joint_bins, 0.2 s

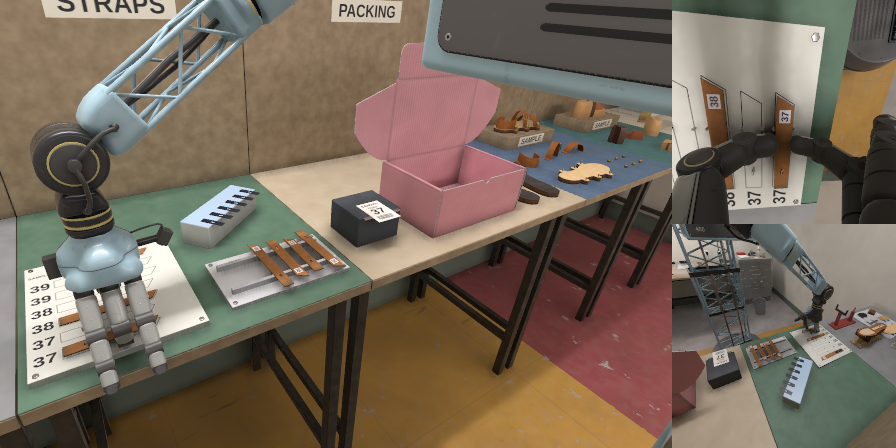R joints 6 96 54 90 90 -55 92, 578 354 19, -10 -1 -99, -99 13 10, 12, tips 0 -19 157, 30 114 166, 0 16 161, -30 112 168. Torso joints 784. Base. Camera 12 442 496, 64 -60 -49, -66 -75 5

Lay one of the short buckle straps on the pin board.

128 128 128 128 128 128 128 23 128 126 128 128 128 128 128 130 128 128 128 128 128 128 128 128
